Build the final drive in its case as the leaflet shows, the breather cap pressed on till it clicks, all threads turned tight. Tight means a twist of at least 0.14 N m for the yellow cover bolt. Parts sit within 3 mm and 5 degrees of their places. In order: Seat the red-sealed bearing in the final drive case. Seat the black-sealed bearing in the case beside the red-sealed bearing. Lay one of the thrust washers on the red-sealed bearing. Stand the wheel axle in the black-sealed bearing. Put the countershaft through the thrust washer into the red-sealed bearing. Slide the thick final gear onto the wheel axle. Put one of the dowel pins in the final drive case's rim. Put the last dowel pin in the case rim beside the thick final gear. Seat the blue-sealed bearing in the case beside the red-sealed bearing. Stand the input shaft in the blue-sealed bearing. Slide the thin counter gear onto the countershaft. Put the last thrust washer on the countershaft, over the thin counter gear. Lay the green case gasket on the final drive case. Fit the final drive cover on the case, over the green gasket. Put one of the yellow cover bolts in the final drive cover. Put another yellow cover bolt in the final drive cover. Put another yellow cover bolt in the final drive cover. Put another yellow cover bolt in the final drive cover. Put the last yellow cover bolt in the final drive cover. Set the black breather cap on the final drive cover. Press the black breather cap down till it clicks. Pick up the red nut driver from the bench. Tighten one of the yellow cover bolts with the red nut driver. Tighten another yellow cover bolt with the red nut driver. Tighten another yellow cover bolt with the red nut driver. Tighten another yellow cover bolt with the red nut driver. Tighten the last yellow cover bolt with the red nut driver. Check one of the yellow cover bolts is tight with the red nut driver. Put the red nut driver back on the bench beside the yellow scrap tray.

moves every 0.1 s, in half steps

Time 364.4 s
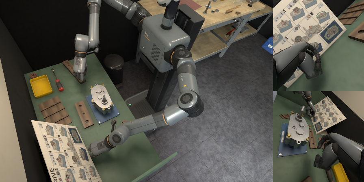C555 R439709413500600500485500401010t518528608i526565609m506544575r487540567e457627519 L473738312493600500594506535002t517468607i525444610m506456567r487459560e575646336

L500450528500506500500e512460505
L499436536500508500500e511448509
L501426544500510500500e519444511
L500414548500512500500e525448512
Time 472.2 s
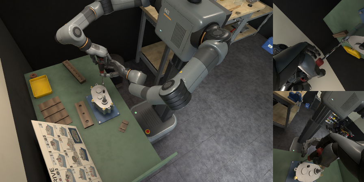C555 R470666406501600500598499520032t517523623i526571625m506571625r487540567e469625479 L472683407402502482517486402052t517488623i527419625m506419624r484419621e549619329

R500498500500474500500i499494500
Rt500504500i499494500m500495500
Rt501505499i500497499m500498499
Rt502519495i499492497m500493497r500500498
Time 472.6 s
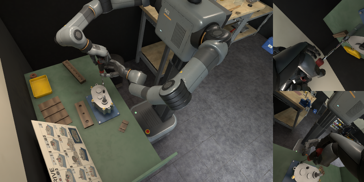C555 R470666407501600501595499531027t516523624i525567625m506568625r487540567e469622477 L472683407402502482517486402052t517488623i527419625m506419624r484419621e549619329

Rt504533488i499485495m500487494r500500497
R502500500500506500500t504537485i499482494m500483493e498494504
R502500500500522500500i498481493m500482492r500500497e497484520
R500500500500544502500r500500497
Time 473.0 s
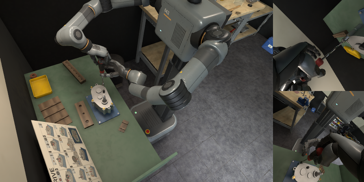C555 R470666406501600501597499524024t516527623i525567625m506567624r487540564e468621478 L472683406402502483517486402052t517488623i527419625m506419624r484419621e549619329

R500500502500564502500
R502500504500570500500r500500497
R502500502500560498500
R500500500500542500500
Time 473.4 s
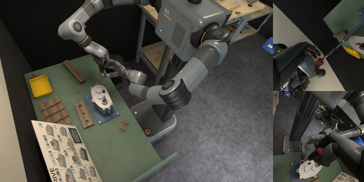C555 R470666407501600501598499483024t516527623i525567624m506567624r487541561e470622489 L472683407402502483517486402052t517488623i527419625m506419624r484419621e549619329

R500500498498520500500r500501497
hold
R500500500500500500500
hold
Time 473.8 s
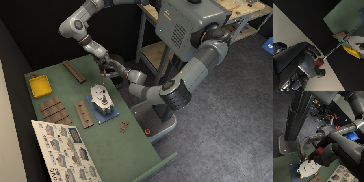C555 R470666407501600500595499469024t516527623i525567624m506567624r487542557e470622492 L472683407402502483517486402052t517488623i527419625m506419624r484419621e549619329

R500500502500506500500t506535486r500501499
R500500502500522500500
R502500500500542500500
R502500500500564500500
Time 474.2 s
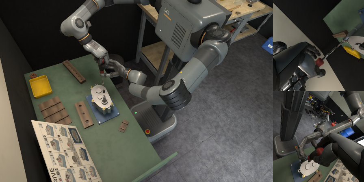C555 R470666407501600501589499454024t516527623i525567624m506567624r486542556e471622496 L472683407402502482517486402052t517488623i527419625m506419624r484419621e549619329

R502500502500572500500
R500500502500560500500t506534486i498481494m500481493
R500500500500540500500
R500500500500518500500t505533486i498481494
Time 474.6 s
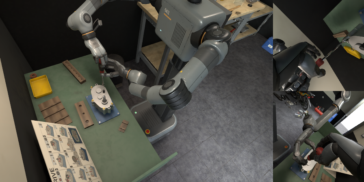C555 R471666407501600500561499421018t517531623i525565624m506566625r486542556e474620507 L472683407402502483517486402052t517488623i527419625m506419624r484419621e549619329

Rm500482492
Ri498479493
R500504502502500500500
Rt505533485i498478492m500481491
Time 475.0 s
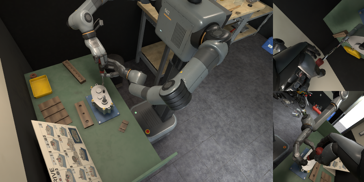C555 R470666406501600500559499419017t516532622i525566625m506565625r486542556e475620508 L472683407402502482517486402052t517488623i527419625m506419624r484419621e549619329

Rm500480491
Rt503519493i499487496m500487495
Rt501500500i500501500m500498499r500500501
Rt501495501i501506501m500501500
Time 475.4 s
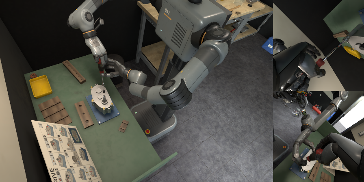C555 R471665406501600499559499419011t515535622i525560624m506565625r486542557e475619508 L472683407402502482517486402052t517488623i527419625m506419624r484419621e549619329

R496514502t500494501i501507501m500502500
R496514502502500500500t500493501i501507501m500503500
Rt500493501i501507501m500504500
Rt500489502i501509501m500507501r500499503
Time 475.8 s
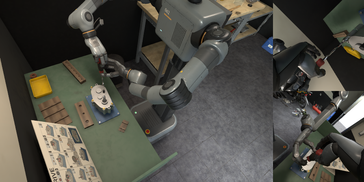C555 R471665407500600500559500419019t516532621i525567625m506568625r486543557e474619508 L472683407402502483517486402052t517488623i527419625m506419624r484419621e549619329

Rt501488502i500505500m500505500r500498506
Rt501487503i500502500m500502500r500498507
Rt502488503r500499505
R498514502500492498500t501490502m500499500r500500504
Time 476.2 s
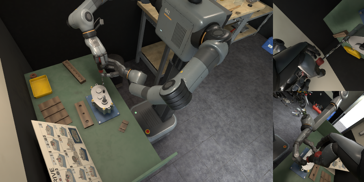C555 R471664406500600500559500419033t516522623i526572625m506572625r487540564e474619507 L472683407402502483517486402052t517488623i527419625m506419624r484419621e549619329

R498514502500470498500
R498516500500446498500t501495501
R496516498500420498500t501497501
R496514500500410498500t501499501
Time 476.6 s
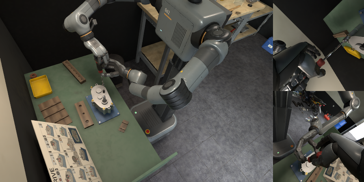C555 R470666407500600501584500446039t517516624i526571625m506571625r487541566e472621499 L472683407402502482517486402052t517488623i527419625m506419624r484419621e549620329

R496500498498424498500t500505500
R500498498500448500500t499508499i499495500m500495500
R504498500500474500500t499510499i499494500
R504498502500492500500i499494500m500495500
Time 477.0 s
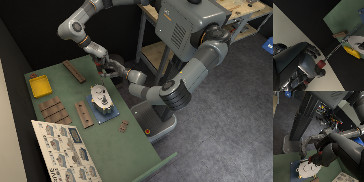C555 R470666406501600500599499484029t517522624i525568625m506568625r487541566e469622488 L472683406402502482517486402052t517488623i527419625m506419624r484419621e549619329

Rt500506500i499494500m500495500
Rt500505500i499494500m500495500
Rt500504500i499494500m500495500
Rt500505500i499493500m500495500
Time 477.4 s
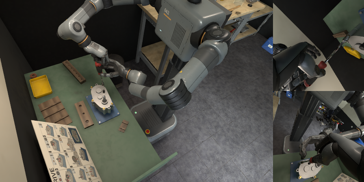C555 R470666407501600500599499485016t517529624i525561625m506562625r487541566e469622488 L472683407402502482517486402052t517488623i527419625m506419624r484419621e549619329

Rt500505500i499493500m500495500
Rt500506500i499493500m500494500
Rt500506500i500495499m500494500
Rt500506500m500494500
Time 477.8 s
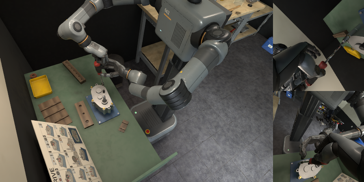C555 R470666407501600500599499485003t517535624i524553625m506556625r487541566e469621488 L472683407402502483517486402052t517488623i527419625m506419624r484419621e549619329

Rt500506500m500495500
R500500500500506500500t500505499i500498500m500498499
R500500500500522500500t502517493i499491497m500492495r500500498
R502500500500542500500t504528487i499485494m500487492r500500497
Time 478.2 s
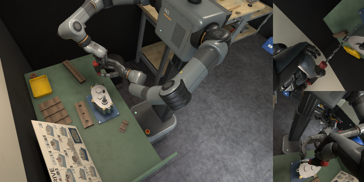C555 R470666407501600500597499477000t517542623i524551625m506551624r487541566e470622490 L472683406402502482517486402052t517488623i527419625m506419624r484419621e549619329

R502500502500564500500t505533481i498481490m500484490
R500500502500572500500t505528484m500488493r500500497
R500500502500560500500t505525485i498481491r500500497
R502500500500540500500i499484492
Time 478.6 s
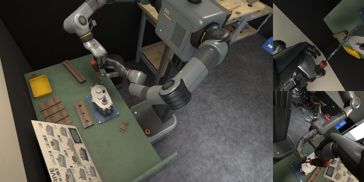C555 R470666407501600501577500436000t516549620i524549624m506546621r487541562e472621502 L472683407402502483517486402052t517488623i527419625m506419624r484419621e549619329

R502500498498518500500r500500497
Rt505523487i499484492m500490495
R500500498500500500500t503516490i499488494m500494497r500501497
Rt501509494i499491496m500497499r500501497
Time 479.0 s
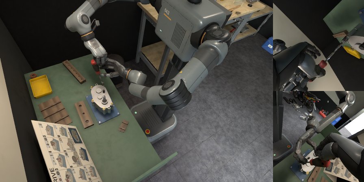C555 R470666407501600500571500430000t517549620i524552625m506545621r487541559e473621504 L472683407402502483517486402052t517488623i527419625m506419624r484419621e549619329

R500500502t500502497i500495498m500501501
Rt499494500i500499500m500505503r500501498
Rt498493501i500500501m500506504r500501499
R500500500r500501501
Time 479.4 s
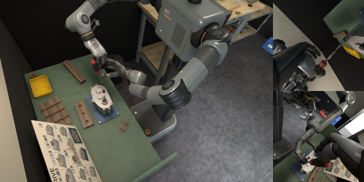C555 R470666407501600500571500430000t517546619i524554626m506545621r486542556e473621504 L472683407402502482517486402052t517488623i527419625m506419624r484419621e549619329

Rt498494501i500499500m500507504r500500503
Ri500499500m500507504r500499503
Rt498495500r500499503
Rt499495501
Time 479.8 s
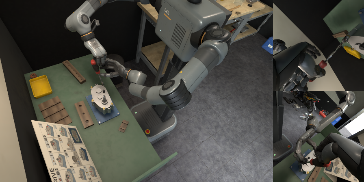C555 R470666407501600500571500430000t517544619i524554626m506545622r487542559e473621504 L472683407402502482517486402052t517488623i527419625m506419624r484419621e549619329

Rt499495501m500508504
R500500500
Rt501510497i499494498m500496498r500500501 Lt500501501i500498500m500499501r500499500
Rt503524490i499487494m500488493r500499500 L496500498500498498500t500502501m500498501r500498500
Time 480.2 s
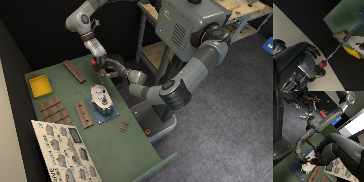C555 R470666407501600500571500430000t516541620i524552625m506552625r487542561e473621504 L472683407402502482517486402052t517488623i527419625m506419624r484419621e549619329

Rt500492502i500502500m500501500r500499504 L492500497502498496500t500502500
Rt500490503i500504501m500504502r500499506 L490498497503498492500m500499500
Rt500488503 L486498495503498488500
Rt500492501i501507502 L484498495503496486500
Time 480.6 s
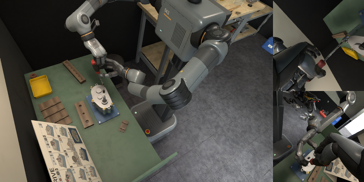C555 R470666407501600500571500430000t516536621i524550625m506552626r487540566e473621504 L469683406402508481518487403056t517490624i527418625m506417625r484417621e548618329

Rt500497500i500504501 L484498495505496488500
Rt500497501i500503501 L486498497503498490500
Ri500502500m500499499 L490500495503498492500
Rt501499501 L496500498
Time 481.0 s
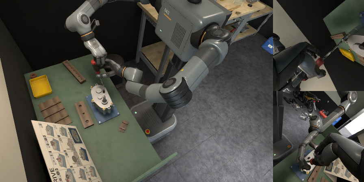C555 R470666407501600500571500430004t515532622i524552626m506553626r487540567e473621504 L467683405403516479519488403056t517490624i527417625m506417625r484417621e548616329

Rt501501501
Ri500499500 Lt500498500i500502500m500502500r500502500
Rt501502501i500499500 Lt500495500i500505500m500505500r500505500
Rt500503501 Lt500495500m500505500
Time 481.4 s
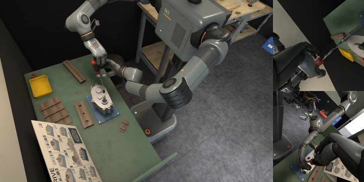C555 R470666407501600500571500430002t516533623i524552625m506552625r487540567e473621504 L466683405404516479519488403053t517488624i527419625m506419625r484419621e548616329

Rt500503501 Lt500495500i500505500m500505500r500505500
Rt500505500m500499499 Lt500496500i500505500m500506500r500505500
Rt500506500m500499500 Lt500496500i500505500m500506500r500505500
Rt500506500 Lt500496500i499505500m500506500r500505500
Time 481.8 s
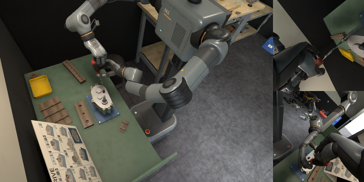C555 R470666407501600500571500430000t516538624i524552625m506551624r487540567e473621504 L466683405404516479519488403041t517483624i526426625m506426625r485425621e548616329

Rt501506498i500497498m500497499 Lt500496500i499505500m500506500r500505500
Rt503519492i499489495m500491495r500500497 Lt500496500i499506500m500506500r500505500
Rt503522490i499488495m500490494 Lt500496500i499506500m500506500r500505500
Rt502518493i499490496r500500497 Lt500496500i499506500m500506500r500505500
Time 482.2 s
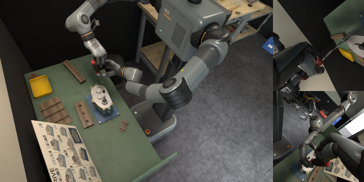C555 R470666407501600500571500430000t516546621i524550624m506547623r487540565e473621504 L466683405404516479519488403029t517478624i525432625m506433625r485431621e548616329

Rt501505497i500496498m500499499r500500497 Lt500496500i499506500m500506500r500505500
Rt500496500i500501500m500503501r500500497 Lt500495500i499506500m500506500r500505500
Rt500494501m500503502r500500497 Lt500495500i499506500m500506500r500505500
Rt500495501i500500501r500500497 Lt499500500i500501500m500506500r500505500
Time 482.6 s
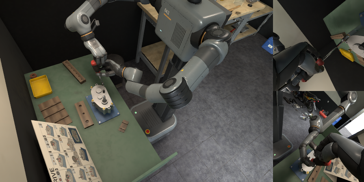C555 R470666407501600500571500430000t516546620i524553625m506548623r487540561e473621504 L466683405404516479519488403020t517475624i525437626m506440625r486437621e548616329

Rt500495501m500504502r500501498 Lt500495499i500505499m500502499r501506500
Ri500499500r500501500 Lt502479494i499513495m500505497r501508500
Rt499496500 Lt504465487i498520492m500508495
Lt505459482i498523489m500511494r501507497
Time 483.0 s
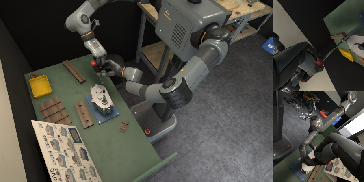C555 R470666407501600500571500430000t517541621i524551625m506551624r487541560e473621504 L466683405404516479519488403013t517472623i525441625m506443624r487443622e548616329

Rt501508496i500497498m500496498r500500501 Lt504463484i498521491r501509496
Rt503522489i499491495m500489494 Li498522490m500511495
Rt505529483i499484492m500483490r500500499 Lt504465484r501507497
Rt504522487i499489494m500486492r500501497
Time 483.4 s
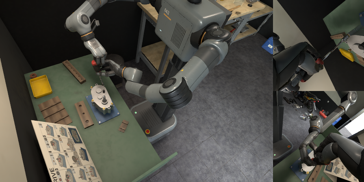C555 R470666407501600500571500430000t515545619i523546624m506549624r487541561e473621504 L466683405404516479519488403009t517469623i524442624m506444623r487444621e548616329

Rt503512493i500495498m500491496 Lt505463483i498523490m500511496
R500492500t501504497i500501501m500495499r500501497 L502498500
R500480502t500497500i500505502m500499501r500501498
R500468500t499492501i501506502m500502502r500501498
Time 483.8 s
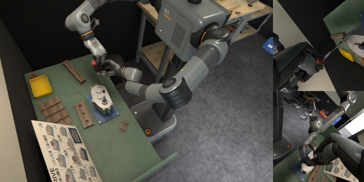C555 R470665407501600500571500430000t514544618i524548624m506549625r486543557e473620504 L466683405404516479519488403011t517470623i525442625m506444624r487444621e548616329

R502462500r500500499 L502498500500500500500
R502458500t500490502i501511503m500508502r500499502
R500456500t499481502i502519503m500519502r500499505 L500500500
R500450500t500474502i502525502m500528500r500498509 L502500502498500502500
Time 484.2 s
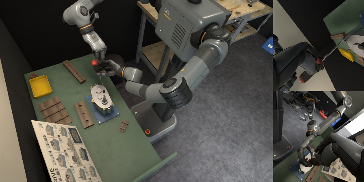C555 R470656407501600500571500430009t514533620i524558627m506557627r487542558e472616504 L466683405404516479519488403013t517472624i525441625m506444625r487444621e548616329

R500442500t501478501i502523500m500521499r500498508 L506500504498500506500e494500506
R502442500t502487501i502517499m500514498r500499506 L512500507497500508500t505460481i498525489m500513494r500505498
R502444500t502496501i501506497 L514500507495500510500
R502456500i500503497m500502499r500500501 L513500509493500512500
